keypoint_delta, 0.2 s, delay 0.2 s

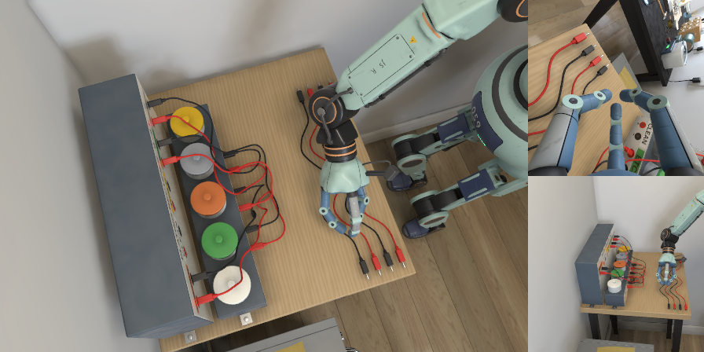R 152 926 217, 16 64 -75, -75 -42 -51, 14, tips 0 -16 146, 13 7 146, -13 8 146. Camera 1026, -2 94 33, 100 2 0

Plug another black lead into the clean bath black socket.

R507548472533502517531501504t500500500i501500500m499500500
